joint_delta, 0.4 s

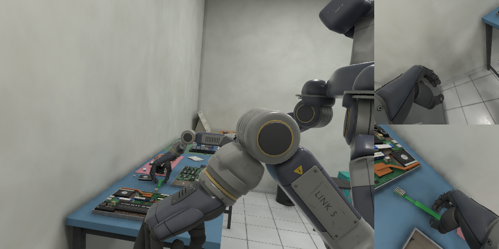R joints 43 58 -62 56 51 -55 -3, 661 -320 16, -1 1 -100, 99 13 0, 24, tips 15 27 124, 24 66 126, 6 66 125, -10 40 64, -21 38 58. L joints 72 41 -38 109 37 -100 -1, 433 429 155, 0 -1 -100, -98 -20 0, 26, tips 15 -26 124, 23 -67 125, 7 -67 125, -10 -40 66, -22 -39 59. Torso joints 601. Base. Camera 363 763 404, 17 -98 -11, -98 -18 7

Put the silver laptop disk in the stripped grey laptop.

R505517509523502467511501t500500500i500500500m500500500r500500502l500501502 L500499500501500500500500t500500500i500500500m500500500r500500500l501499500 B500500500
